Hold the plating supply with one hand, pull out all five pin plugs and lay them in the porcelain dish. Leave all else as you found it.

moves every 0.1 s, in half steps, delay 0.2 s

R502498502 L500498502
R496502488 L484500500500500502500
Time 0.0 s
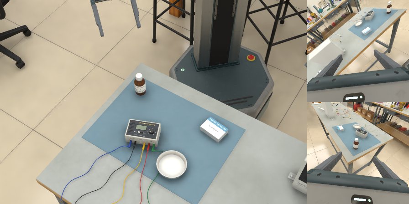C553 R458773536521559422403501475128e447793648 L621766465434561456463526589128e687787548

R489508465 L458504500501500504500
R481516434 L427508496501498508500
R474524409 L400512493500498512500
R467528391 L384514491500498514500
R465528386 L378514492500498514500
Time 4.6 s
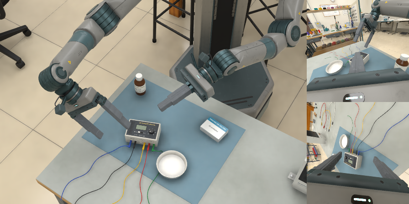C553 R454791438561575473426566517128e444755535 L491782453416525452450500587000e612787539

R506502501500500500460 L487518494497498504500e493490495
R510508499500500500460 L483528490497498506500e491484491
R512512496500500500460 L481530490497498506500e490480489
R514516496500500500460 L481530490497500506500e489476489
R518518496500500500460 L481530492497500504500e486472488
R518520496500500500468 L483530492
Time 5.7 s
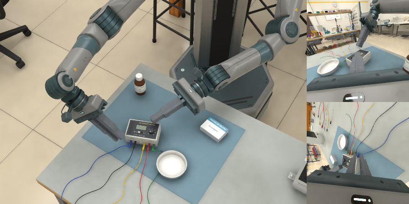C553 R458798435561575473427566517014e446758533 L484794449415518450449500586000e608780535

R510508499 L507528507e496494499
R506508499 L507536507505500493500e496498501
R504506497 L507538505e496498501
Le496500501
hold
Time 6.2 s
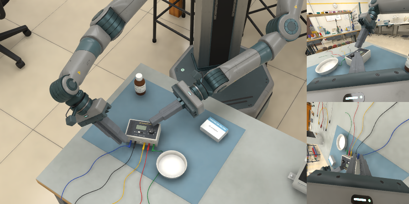C553 R460801434561575473427566517014e448760532 L483796449415517450449501586000e608777534

hold
hold
hold
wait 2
R500500498
hold
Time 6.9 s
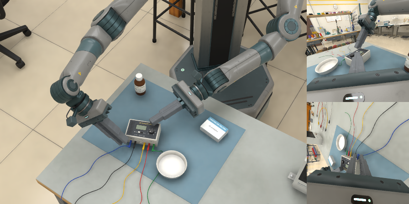C553 R461801434561575473427566517014e448760532 L483796449415516450449501586000e608777534

hold
R500500500
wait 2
R508508497
R515518494
R521526491
R521526491
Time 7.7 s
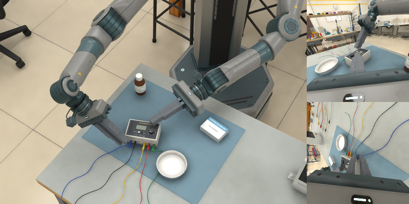C553 R460801434561575473427566517014e449760531 L483796449415516450449501586000e608777534

R519522491
R515518494
R511512494
hold
hold
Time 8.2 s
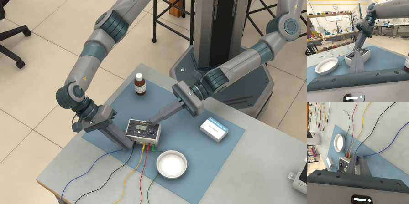C553 R464807432561575473426566517014e451762530 L483796449415516450450501586000e608777534

hold
R504500499498500500486
hold
hold
hold
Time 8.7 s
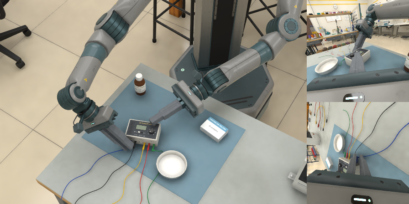C553 R465807432560575473426565517010e451763530 L483796449415516450450501586000e608777534

R503500494
R502500486
R499498476
R496498466
R496498468
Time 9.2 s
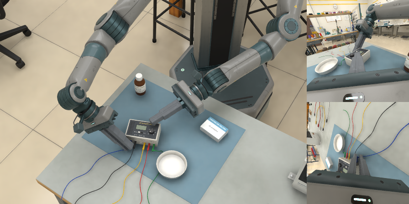C553 R465807432561575473426565517010e452762530 L483796449415516450450501586000e608777534

R498498482
hold
L506538501
hold
hold
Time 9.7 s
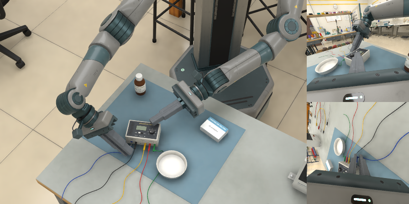C553 R464807427560575473426566517010e456757524 L483796449415516450450500586000e608777534

hold
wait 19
R509482493
R522464483
R554458469500502500500
R587468458500504498500
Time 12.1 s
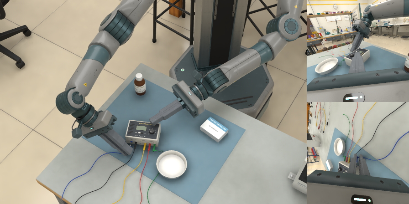C553 R464806427560575472426566517010e456757524 L483796449415516450450501586000e608777534

R613484453499506496500
R625494451499506496500
R625500453499506496500
R621500454499506496500
R604500462499506496500
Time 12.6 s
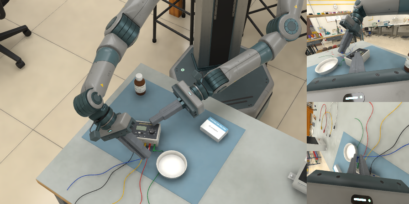C553 R485800417561574470428567519010e464759519 L483796449415516450450500586000e608777534

R581500469
R546500482
L506538501
hold
hold
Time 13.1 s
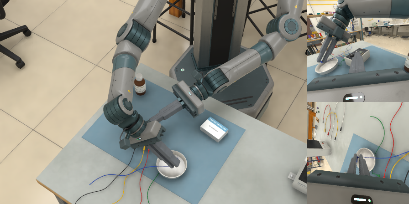C553 R503800410561573469430568521010e471761515 L483796449415516450450500586000e608777534

hold
hold
R500502500
hold
R500502500
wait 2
R500514500
R500524500
R500532502
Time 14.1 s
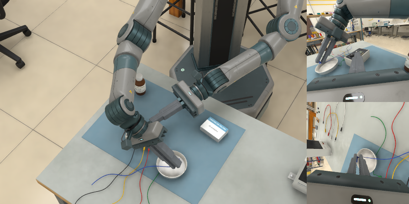C553 R504800410561573468430568521010e472761515 L483796449415516450450501586000e608777534

R500530500
R500522500
hold
hold
hold
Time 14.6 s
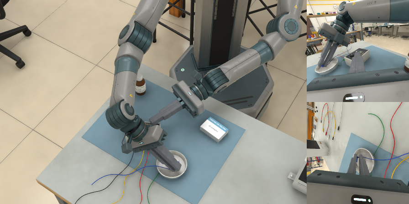C553 R503806410561573469430568521010e472763515 L483796449415516450450501586000e608777534

R500500500500502500510
R498496502500502500508
R491488505e500500500
R483472508
R466460517500498500500
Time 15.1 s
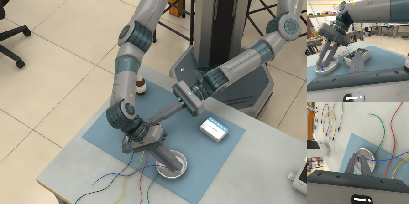C553 R504806409561573468430568521018e472763515 L483796449415516450449501586000e608777534

R443460530500496502496
R419474545500494502500
R404488555500492502500
R395500560500490502500
R395502562500490502500
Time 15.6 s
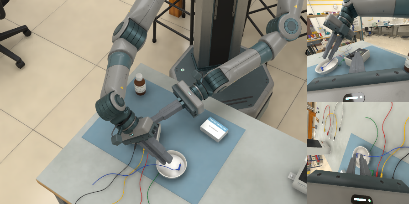C553 R494799414561573469429567520014e466761518 L483796449415516450450500586000e608777534

R395504562502490502500
R403506559502492502500
R425514546502494502500
R458526530500494502500
R490534513
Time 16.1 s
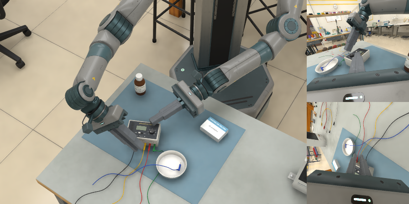C553 R470799428562574473427566515014e452759528 L483796449415516450450500586000e608777534

R510536503
R520530495
R519524493
R513514494
hold
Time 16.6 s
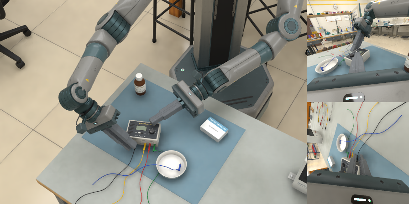C553 R468806431562575475426566514014e453761528 L483796449415516450450500586000e608777534

hold
hold
hold
hold
hold
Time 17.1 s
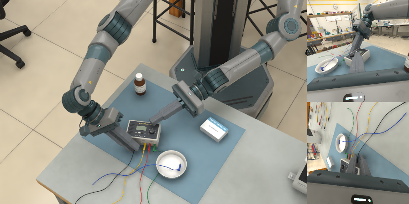C553 R469807430562575475426566514014e453762528 L483796449415516450450501586000e608777534

hold
R502500500
hold
hold
R502500500500500500486
hold
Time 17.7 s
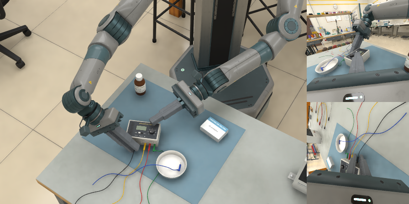C553 R470807430562575475426566514014e454762528 L483796449415516450450501586000e608777534

hold
R500500502
R499500496
R498500488
R495500478
R494498471
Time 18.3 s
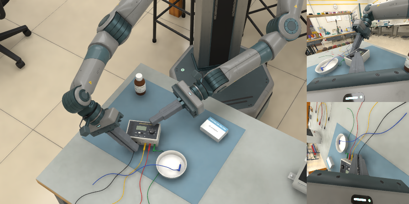C553 R470807430562575475426566514004e454762528 L483796449415516450450501586000e608777534

R498488470
R507474475
R527466474500504502500
R555466471500508500500
R584474465500510498500
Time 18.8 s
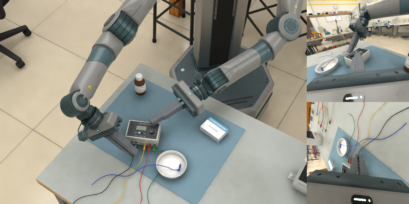C553 R470804424562575475426566514004e460754520 L483796449415516450450500586000e608777534

R604486464499514496500e518546502
R612494463499514496500e528548498
R610500465499516496500
R597500469497514494500
R577500476497512496500
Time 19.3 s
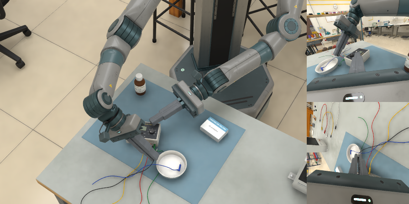C553 R489800416560574469428566520004e463760520 L483796449415516450450500586000e608777534

R550500485
R527500492500504498500
hold
hold
hold
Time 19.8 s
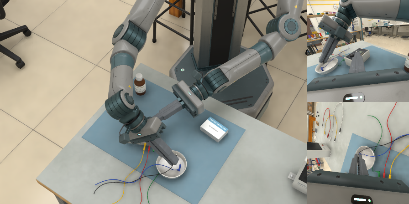C553 R502800412559573465431568525004e467766520 L483796449415516450450501586000e608777534

R500512500
R500524500
R500532500
R498530500
R498522500
hold
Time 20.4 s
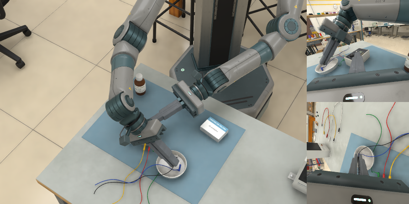C553 R502804412559572465431568525004e467767520 L483796449415516450450500586000e608777534

hold
hold
hold
hold
R500500500500500500510
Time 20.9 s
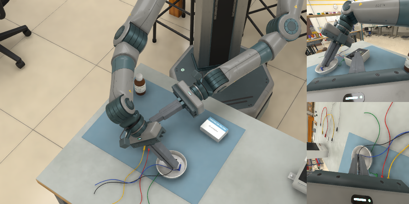C553 R502806412559573465431568525004e468768520 L483796449415516450450500586000e608777534

hold
hold
R500502500
R498496500
R494480503
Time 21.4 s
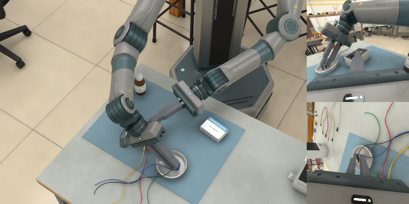C553 R502806412559572465431568525014e468768520 L483796449415516450450500586000e608777534

R481464509500498500500
R460456521500494500500
R438464536502490502500
R418480551502486502500
R403492559503484504500
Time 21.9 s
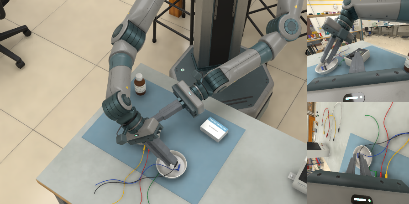C553 R499801414559573465431568524014e465766521 L483796449415516450450500586000e608777534

R398502564504482503500
R407506561504482501500
R434518547504484501500
R464526531502490502500
R496534513
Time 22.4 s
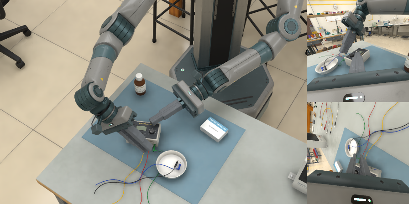C553 R477799427562574475427566516014e455760526 L483796449415516450449501586000e608777534

R512536502
R520530495
R518524496
R512514496
hold
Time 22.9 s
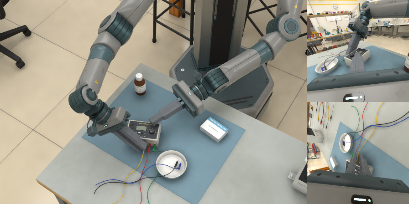C553 R477806429562575477426566514014e455763527 L483796449415516450450500586000e608777534

hold
hold
hold
hold
R500500500500498500500
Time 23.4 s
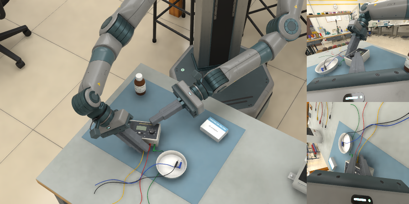C553 R478807429562575477426566514014e456763526 L483796449415516450450500586000e608777534

hold
hold
hold
hold
hold
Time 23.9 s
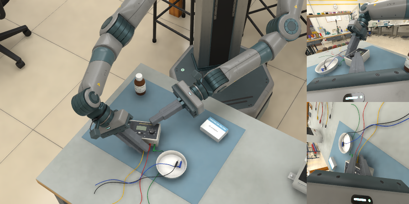C553 R477807429562575478426566514014e456763526 L483796449415516450450500586000e608777534

hold
hold
hold
hold
hold
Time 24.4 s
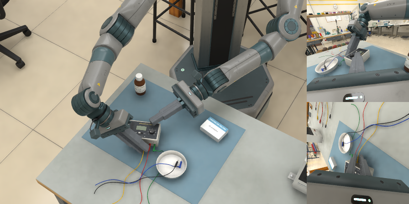C553 R477807429562575478426566514014e456763526 L483796449415516450450500586000e608777534

R500500500500500500486
hold
hold
hold
R499500496
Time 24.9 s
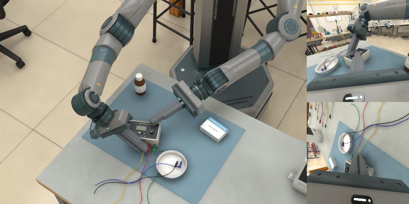C553 R477807429562575478426565514004e456763526 L483796449415516450450500586000e608777534

R498500488
R497500478
R494498469
R497490466
R504476471
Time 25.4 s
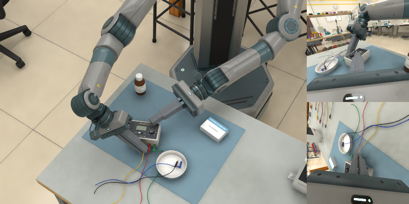C553 R477807427562575478426566513004e460759522 L483796449415516450450500586000e608777534

R525466473500504500500
R552464467500510500500
R582474461500516498500
R599486459497520496500e520550501
R596494463497520494500
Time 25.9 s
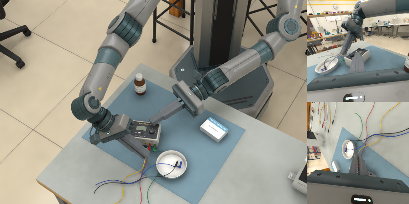C553 R482801420562575476426566516004e464756517 L483796449415516450450500586000e608777534

R579500471497516494500
R554500481499512496500
R529500490
hold
hold
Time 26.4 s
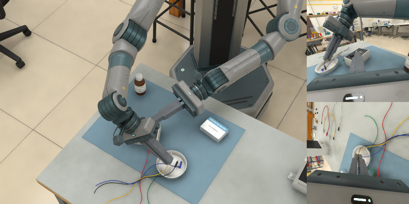C553 R499801413560573468430568524004e468763518 L483796449415516450450500586000e608777534

hold
hold
hold
hold
R500512500
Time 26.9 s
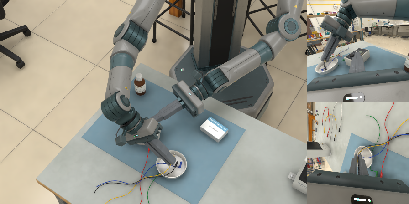C553 R500800413560573467431568525004e468764518 L483796449415516450450500586000e608777534

R500524500
R502534500
R502532500
R500522500
hold
hold
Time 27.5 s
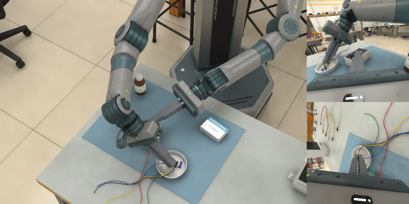C553 R500805412560573467431568525004e469765518 L483796449415516450450500586000e608777534

hold
hold
hold
R502500500500500500510
hold
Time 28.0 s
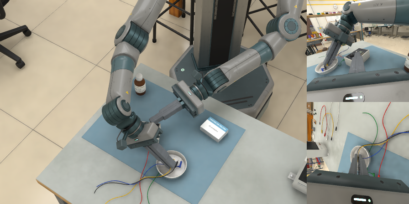C553 R500806412560573467431568525004e469766518 L483796449415516450450500586000e608777534

hold
hold
R498498502
R491478505
R478462513500498500500
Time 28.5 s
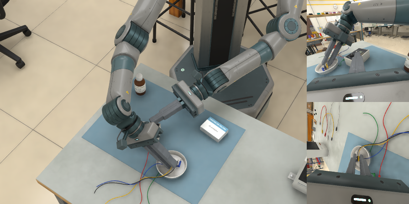C553 R500806412560573467431568525014e469766518 L483796449415516450450500586000e608777534

R455456528500492500500
R430466548502486502500
R410484564503482504500
R405498571503480504500
R420514565503480504500
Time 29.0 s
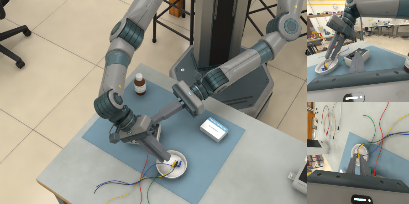C553 R491799418561574471429567521014e461762522 L483796449415516450450500586000e608777534

R446524550502484502500
R483534526502490502500
R509536509
R522532497
R522526495
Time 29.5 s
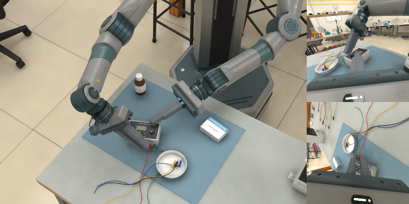C553 R478802429563575478426566514014e456761525 L483796449415516450449500586000e608777534

R514516496
hold
hold
hold
hold
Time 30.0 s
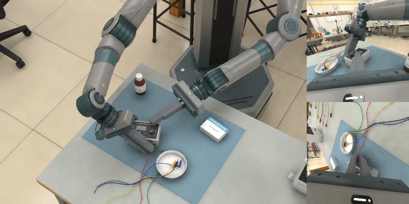C553 R482807428562575479426566514014e458764525 L483796449415516450450500586000e608777534

hold
hold
hold
R500500500500500500486
hold
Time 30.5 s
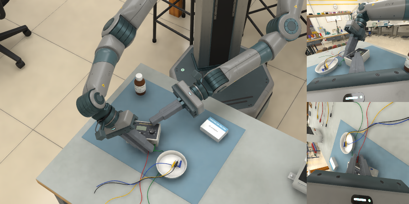C553 R482807428562575479426565514014e458764525 L483796449415516450450500586000e608777534

hold
hold
hold
R499500494
R498500486
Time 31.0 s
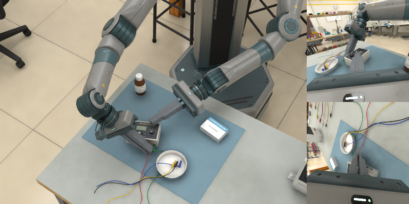C553 R481807428562575479426565514004e458764525 L483796449415516450450500586000e608777534

R497500474
R494498467
R497488466
R505476473
R523466473500504500500
